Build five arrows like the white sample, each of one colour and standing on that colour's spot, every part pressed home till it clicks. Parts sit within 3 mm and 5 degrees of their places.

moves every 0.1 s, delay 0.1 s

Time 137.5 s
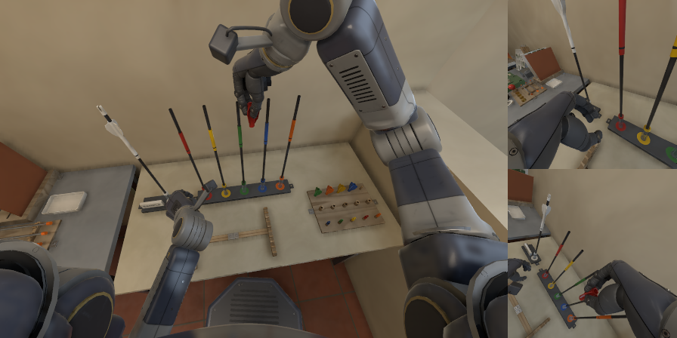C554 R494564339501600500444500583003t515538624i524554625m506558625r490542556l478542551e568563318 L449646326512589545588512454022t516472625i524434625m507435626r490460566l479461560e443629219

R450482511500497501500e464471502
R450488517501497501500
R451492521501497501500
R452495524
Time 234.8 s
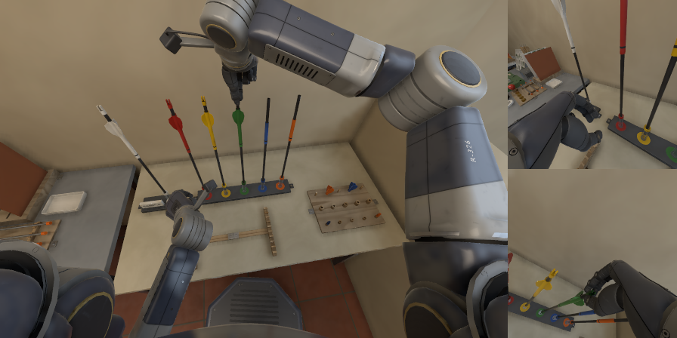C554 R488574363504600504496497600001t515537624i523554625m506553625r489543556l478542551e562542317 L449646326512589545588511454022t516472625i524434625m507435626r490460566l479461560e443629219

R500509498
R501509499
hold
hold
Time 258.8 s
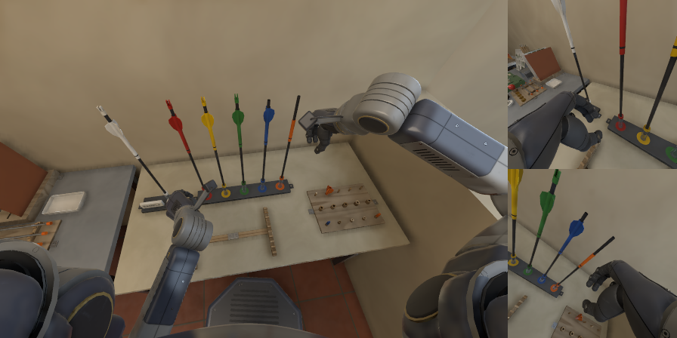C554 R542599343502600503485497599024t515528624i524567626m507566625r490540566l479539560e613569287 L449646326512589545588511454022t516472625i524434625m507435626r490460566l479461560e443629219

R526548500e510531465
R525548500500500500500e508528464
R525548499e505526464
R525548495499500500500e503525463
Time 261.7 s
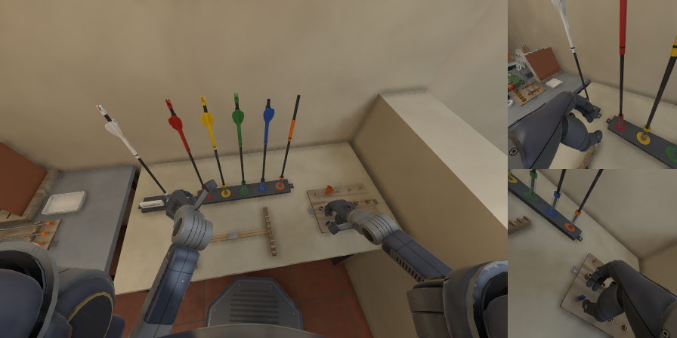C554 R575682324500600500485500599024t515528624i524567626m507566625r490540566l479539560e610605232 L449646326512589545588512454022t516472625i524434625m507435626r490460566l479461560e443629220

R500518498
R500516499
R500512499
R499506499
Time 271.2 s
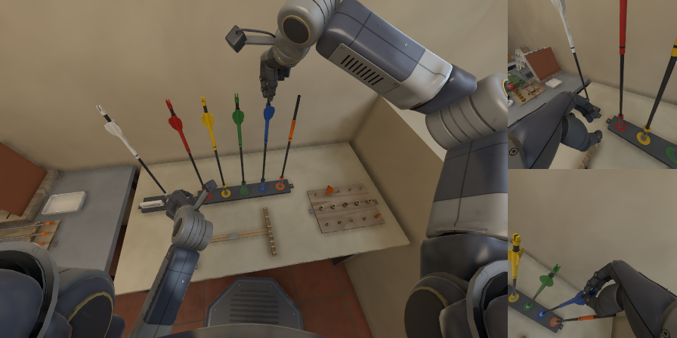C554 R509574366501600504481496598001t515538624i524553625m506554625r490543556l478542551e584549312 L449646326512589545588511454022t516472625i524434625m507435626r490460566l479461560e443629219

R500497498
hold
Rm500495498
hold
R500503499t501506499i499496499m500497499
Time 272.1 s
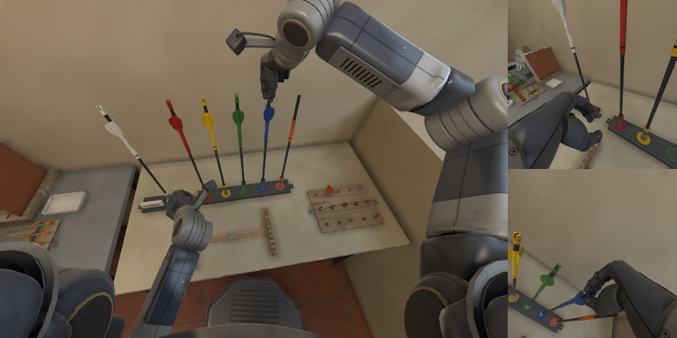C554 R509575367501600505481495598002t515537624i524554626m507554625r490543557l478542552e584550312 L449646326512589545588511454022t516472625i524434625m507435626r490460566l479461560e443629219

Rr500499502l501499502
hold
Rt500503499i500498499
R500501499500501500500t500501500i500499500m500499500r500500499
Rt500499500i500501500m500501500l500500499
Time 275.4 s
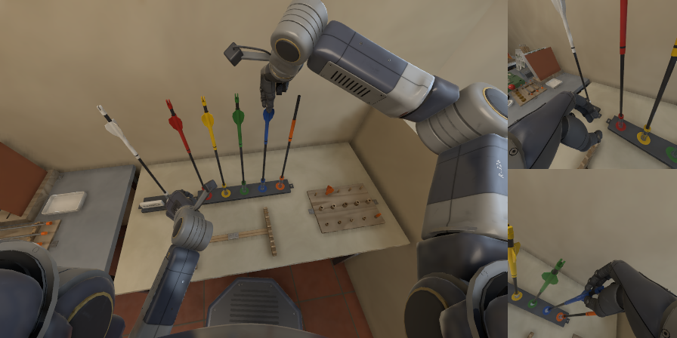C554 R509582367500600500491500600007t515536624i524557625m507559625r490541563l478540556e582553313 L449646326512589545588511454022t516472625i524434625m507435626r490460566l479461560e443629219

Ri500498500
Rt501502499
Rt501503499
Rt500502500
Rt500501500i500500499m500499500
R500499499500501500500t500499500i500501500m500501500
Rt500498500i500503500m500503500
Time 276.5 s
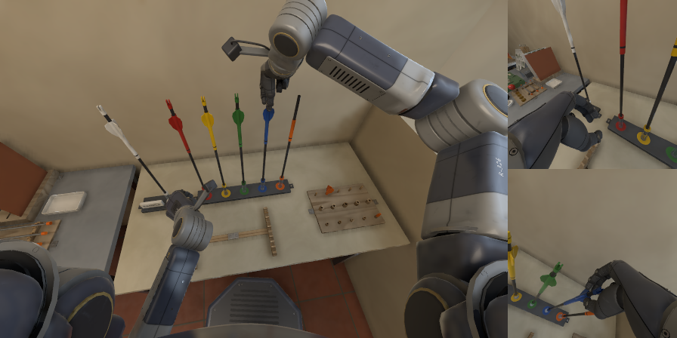C554 R509578367500600499490501599019t515530624i524563625m507564626r490541563l478540556e582550313 L449646326512589545588511454022t516472625i524434625m507435626r490460566l479461560e443629219

R500461497501497500500l500499503e496480498
R503465494500497500500r500499501e498483497
R508474489500497500500r500499501
R516486480
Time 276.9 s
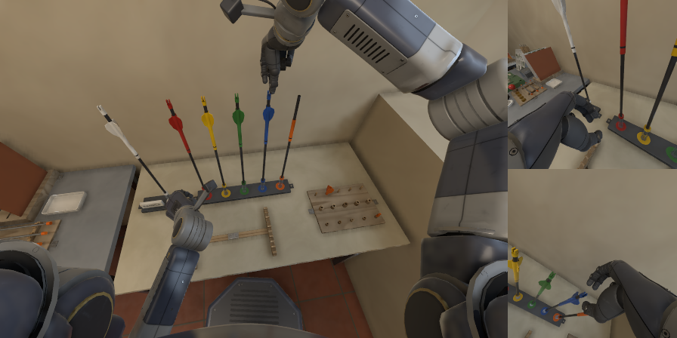C554 R510564365500600500486500599030t515525624i524569625m507569626r490541565l478539559e581544312 L449646326512589545588511454022t516472625i524434625m507435626r490460566l479461560e443629219

R524497471r500500501
R532506466
R536513466e537514479
R537522472e537519476
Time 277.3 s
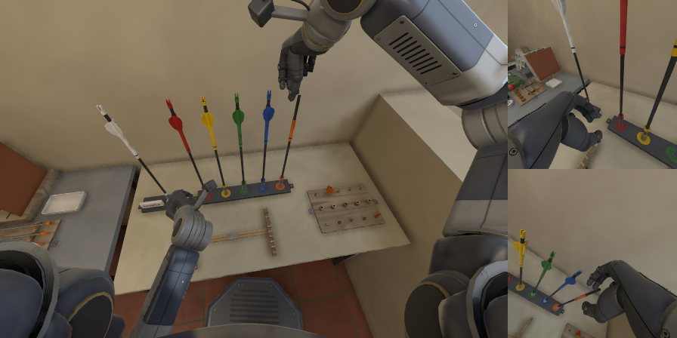C554 R521564353500600501485499599030t515524624i524569625m507569626r490540566l478539559e592545307 L449646326512589545588511454022t516472625i524434625m507435626r490460566l479461560e443629219

R536530480e534526475
R534537490e531532474
R532540497e526532474
R529542502e521533474
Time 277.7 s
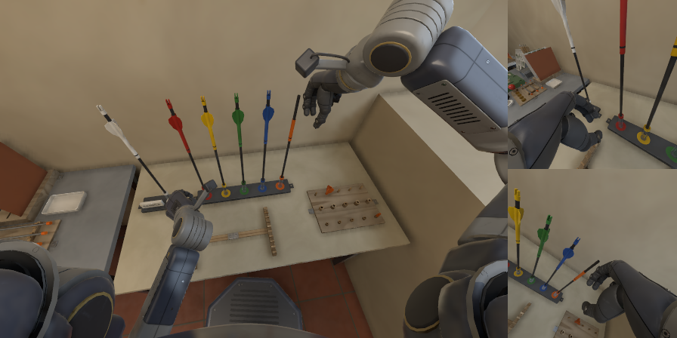C554 R536578346500600501485499599030t515524624i524569625m507569626r490540566l478539559e607556296 L449646326512589545588511454022t516472625i524434625m507435626r490460566l479461560e443629219

R527543506e515533476
R526544507e514532474
R526544507
R526543507
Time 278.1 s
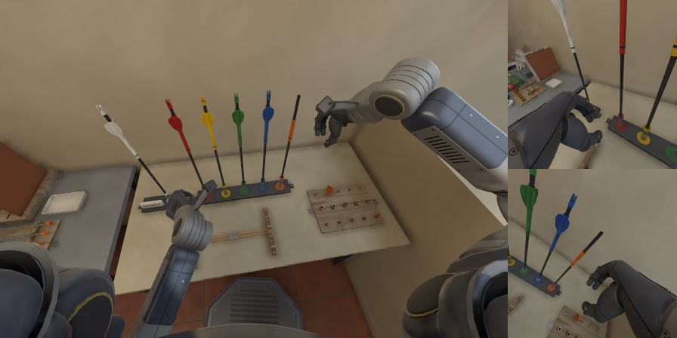C554 R549598349500600500485500599030t515524624i524569625m507569626r490540566l478539559e615571284 L449646326512589545588511454022t516472625i524434625m507435626r490460566l479461560e443629219

R526543507
R526543507e504524475
R526543507e502521477
R525544507e499522479
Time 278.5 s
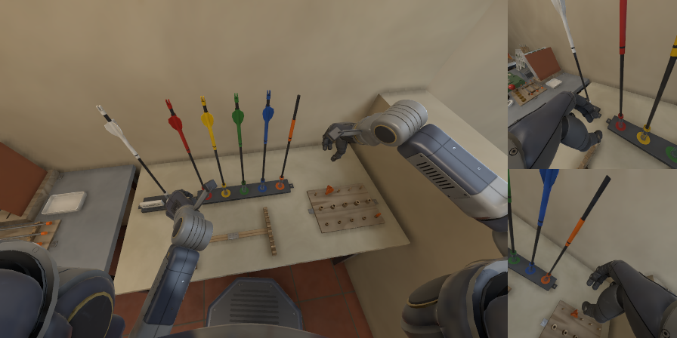C554 R560617353500600500485500599030t515524624i524569625m507569626r490540566l478539559e617583272 L449646326512589545588511454022t516472625i524434625m507435626r490460566l479461560e443629219

R524544507e497521481
R524544507e496519484
R523545507e495518487
R521546507
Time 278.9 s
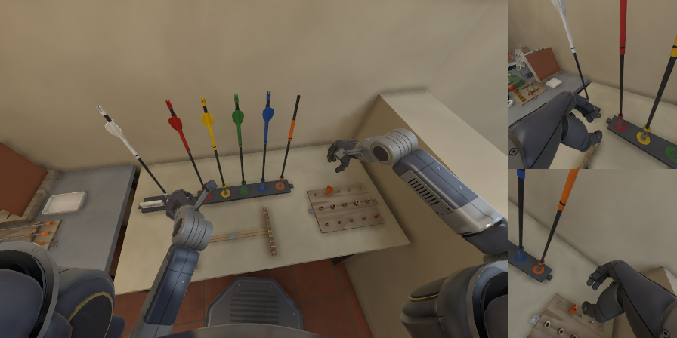C554 R571637356500600500485500599030t515524624i524569625m507569626r490540566l478539559e617593264 L449646326512589545588512454022t516472625i524434625m507435626r490460566l479461560e443629219

R520546507
R518546507
R515545506e491513500
R510543504e492511502
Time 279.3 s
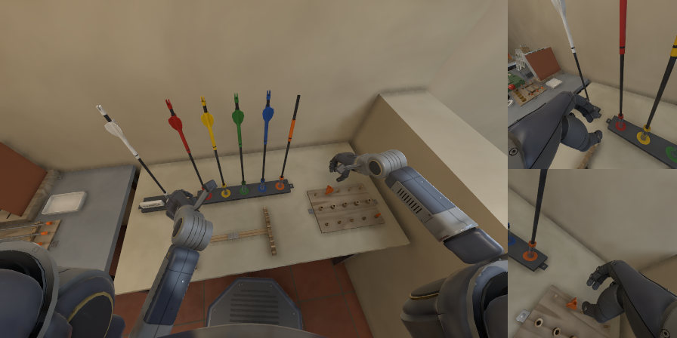C554 R581661360500600500485500599030t515524624i524569625m507569626r490540566l478539559e612602261 L449646326512589545588512454022t516472625i524434625m507435626r490460566l479461560e443629219

R506538502
R502528500
R500518499
R499509499
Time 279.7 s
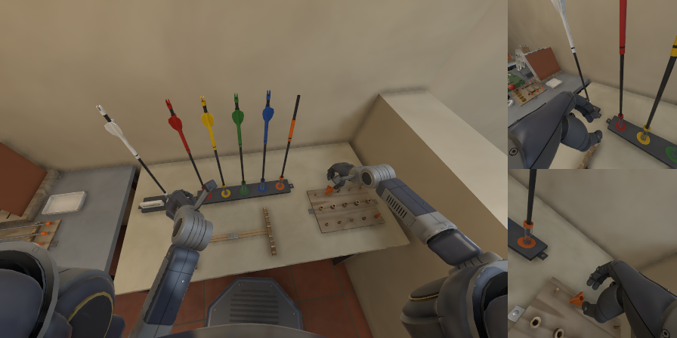C554 R583673360500600500485500599030t515524624i524569625m507569626r490540566l478539559e609605261 L449646326512589545588512454022t516472625i524434625m507435626r490460566l479461560e443629219

hold
hold
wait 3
R499498500
hold
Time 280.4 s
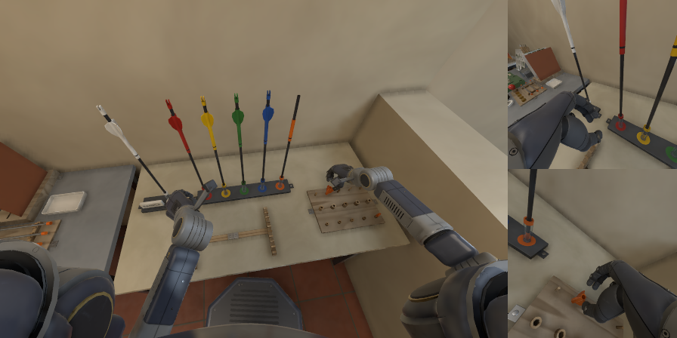C554 R583675361500600500485500599030t515524624i524569625m507569626r490540566l478539559e608606261 L449646326512589545588512454022t516472625i524434625m507435626r490460566l479461560e443629219

hold
R499500499
R500506499
R500513498
R500518498
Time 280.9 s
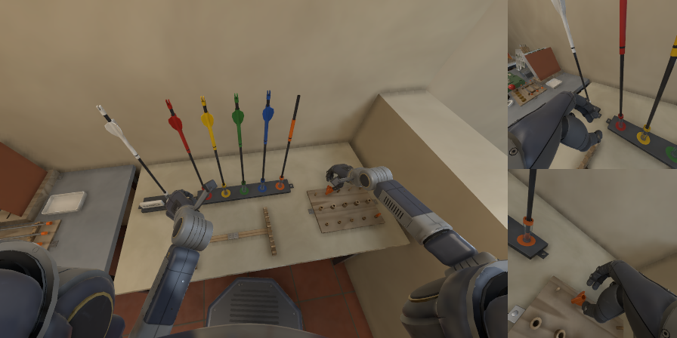C554 R583676361500600500485500599030t515524624i524569625m507569626r490540566l478539559e608607262 L449646326512589545588512454022t516472625i524434625m507435626r490460566l479461560e443629219

R500519499
R499517499
R499513499500500499500
R499507499
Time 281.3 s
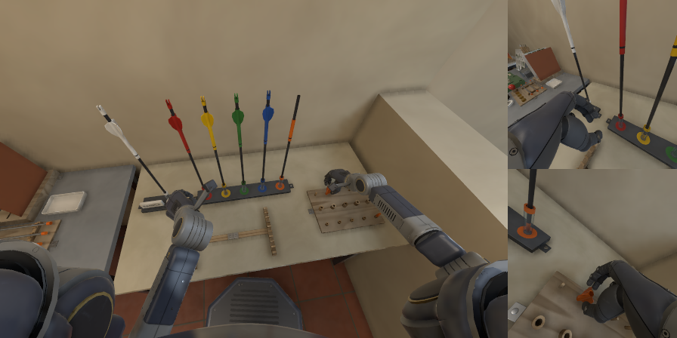C554 R583684360500600500485500599030t515524624i524569625m507569626r490540566l478539559e606610262 L449646326512589545588512454022t516472625i524434625m507435626r490460566l479461560e443629219

R499502499500500500500
R500499499
hold
Rt500504500i500496500m500495500
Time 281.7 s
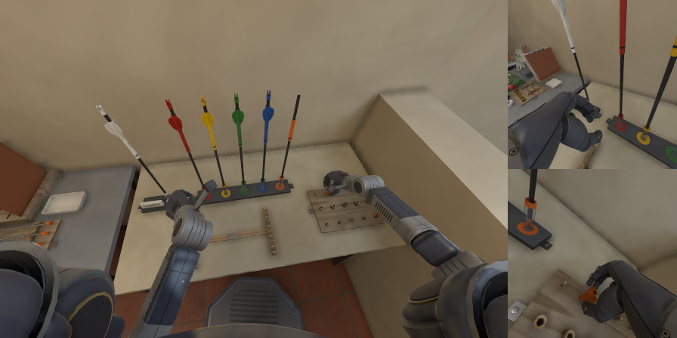C554 R583686360500600500485500599030t515524624i524569625m507569626r490540566l478539559e605610263 L449646326512589545588512454022t516472625i524434625m507435626r490460566l479461560e443629219

Rt500505500i500495500m500494500
Rm500494500
Rt500504500i500495500m500494500
Rt500504500i500495500m500494500
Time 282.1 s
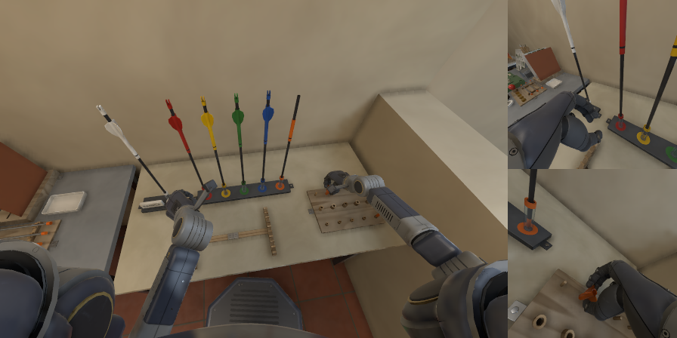C554 R583686360500600500485500599020t515529624i524565625m507563626r490540566l478539559e605610263 L449646326512589545588512454022t516472625i524434625m507435626r490460566l479461560e443629219

Rt500504500i500495500m500494500
Rt500504500i500495500m500494500
Rt500504500i500495500m500494500
Rt500504500i500495500m500494499
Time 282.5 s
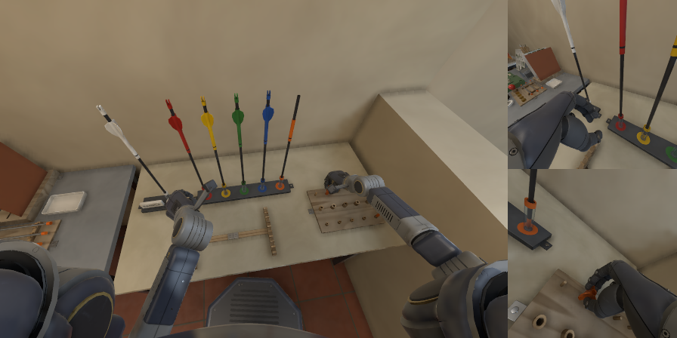C554 R583686360500600500485500599008t515534625i524558625m507556626r490540566l478539559e605610263 L449646326512589545588512454022t516472625i524434625m507435626r490460566l479461560e443629219

Rt500499500i500495500m500499499
Ri500494500
Rt500506498i499498499m499496498
Rt501512497i499499498m499494498r500500498l501500498
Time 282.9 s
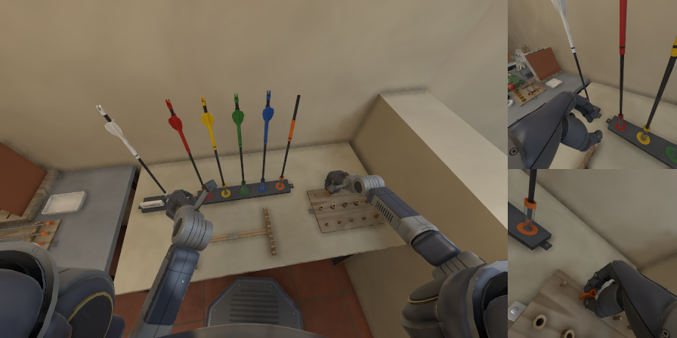C554 R583686360500600500485500599007t515532625i524554626m507555625r490540566l478539559e605610263 L449646326512589545588512454022t516472625i524434625m507435626r490460566l479461560e443629219

Rr500500497
R500498500i499497499l501501497
R499489500t501508498i499495499r500500497e505494501
R499479499r500500497l501500498
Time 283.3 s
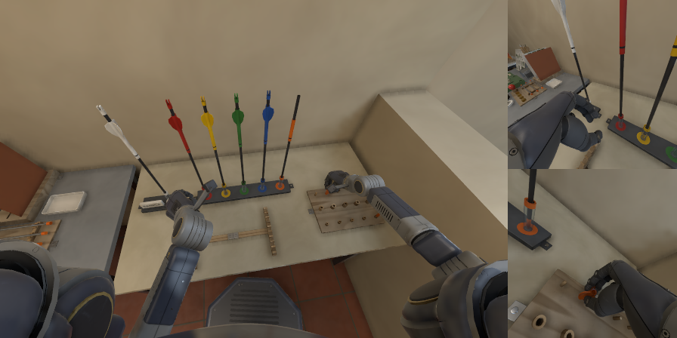C554 R583685361500600500485500599004t515536624i524556626m506554626r490540563l479540557e605610263 L449646326512589545588512454022t516472625i524434625m507435626r490460566l479461560e443629219

R500470499t500508498l500500498
R499463499r500500497l500500498
R497458498
R495455497r500500497l500501498e512484499
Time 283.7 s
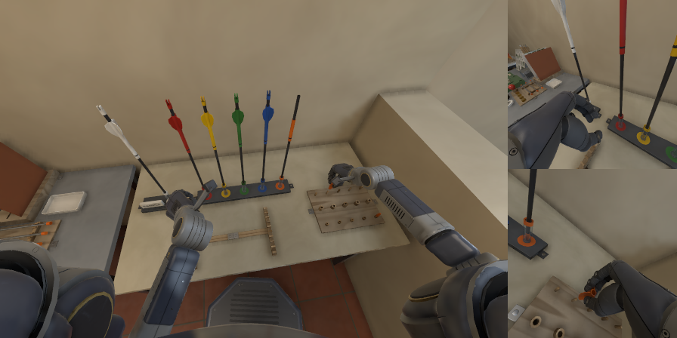C554 R583672360500600500485500599004t515535625i524555626m506553625r491540560l479540554e609606261 L449646326512589545588512454022t516472625i524434625m507435626r490460566l479461560e443629219

R492453495e513481500
R489451493t501510497i499495498m500495498r499501498l500501498e512481501
R487449492t501512496
R486449493i498494498m500494498
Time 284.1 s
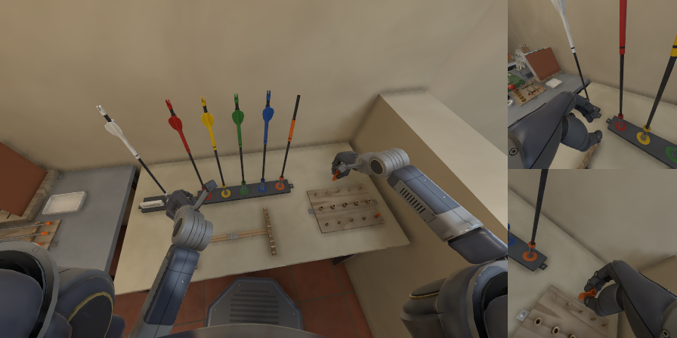C554 R579651358500600500485500599004t515535625i524555625m506553626r490541558l479541552e614599260 L449646326512589545588512454022t516472625i524434625m507435626r490460566l479461560e443629219

R484450493r500501499l500501499
R483450492m499494497e508477511
R483450492r500501499e508474513
R482450492e506475514
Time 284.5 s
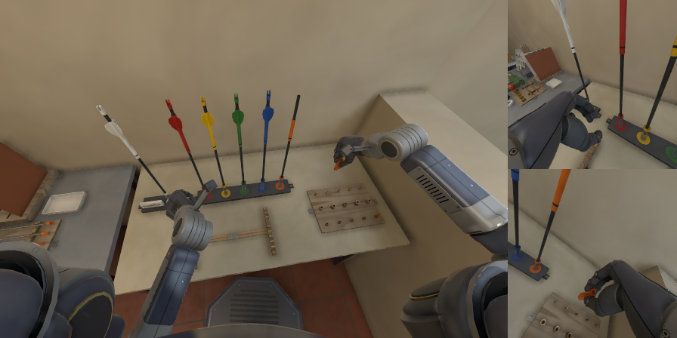C554 R573629355501600500485500599004t515536624i524555626m506553626r490542556l478542551e618591263 L449646326512589545588512454022t516472625i524434625m507435626r490460566l479461560e443629219

R481451492e503474517
R480451493e502473518
R480451493e500471520
R480451492t500510497m500496498r500501499
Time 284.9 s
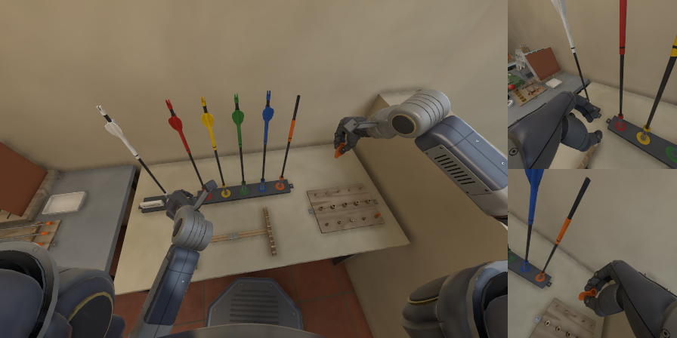C554 R563604352500600500485500599004t515536624i523555626m506553626r490542556l478542551e620576272 L449646326512589545588512454022t516472625i524434625m507435626r490460566l479461560e443629219

R480451492t500511496m500495498
R480451492i499493497
R481451492e493466519
R480451493t500510497i499495498m500495498e491464518
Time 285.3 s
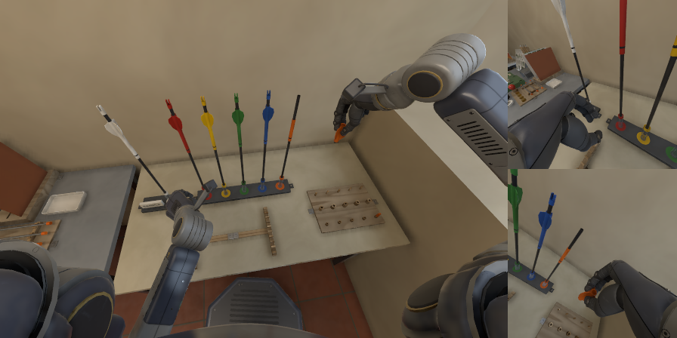C554 R556585349500600500485500599004t514536624i524555625m506553626r490543556l478542551e618566278 L449646326512589545588512454022t516472625i524434625m507435626r490460566l479461560e443629219

R478452497t500508498i499496499m500496499e487464520
R477453501m500496498e482467523
R475458509i499496498e475480531
R473465519r500500501e470483533
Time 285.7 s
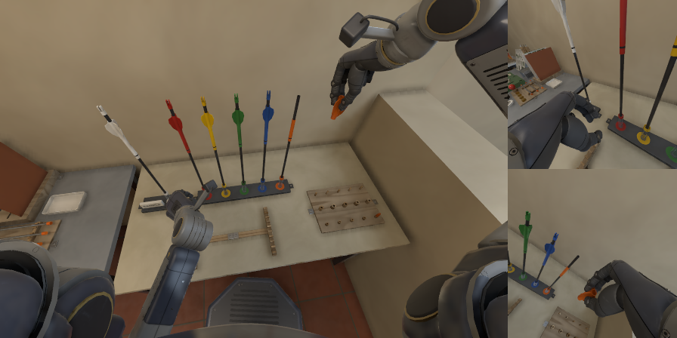C554 R545563350500600500485500599004t514535624i524555625m506553626r490543556l478542551e610549291 L449646326512589545588512454022t516472625i524434625m507435626r490460566l479461560e443629219

R472477530t501510497i499496498
R474488537t501509497
R478495536t501510497
R482498530t501511497i499495499m500495498r500501499
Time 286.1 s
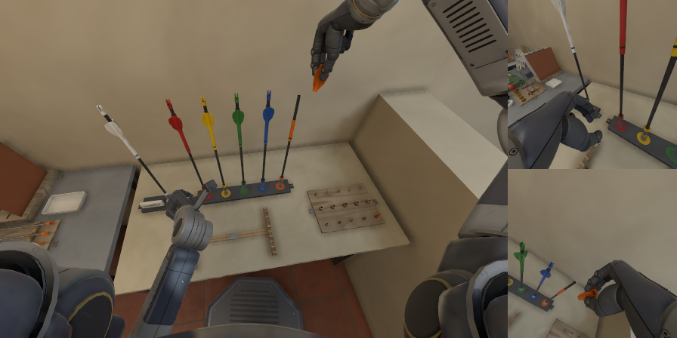C554 R535556363500600499485501599004t514535624i524555625m506554626r490543556l478542551e599544301 L449646326512589545588512454022t516472625i524434625m507435626r490460566l479461560e443629219

R489503519t501512496i498494498m499494497
R495507510t501510497i498494498m499495498
R498506503t501508498i499495498
Rm500496498
